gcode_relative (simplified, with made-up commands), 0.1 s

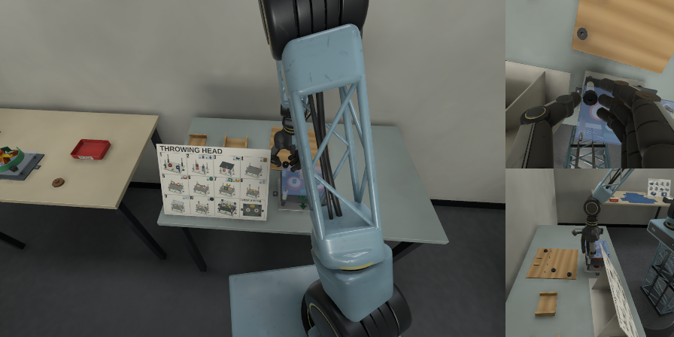R 609 -13 974, 0 0 -100, -5 -100 0, 30, tips 0 -28 176, 30 26 178, 0 26 178, -30 25 178. Base. Camera 15 194 1714, 61 -8 -79, -12 -99 0

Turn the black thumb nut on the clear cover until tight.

G91 G1 X0.0 Y0.0 Z0.0 A0.0 B0.0 C0.0 S21.8
M100 (thumb) 0.0 1.8 0.0
M100 (index) 0.0 -1.0 0.0
M100 (middle) 0.0 -1.0 0.0
M100 (ring) 0.0 -1.5 0.0
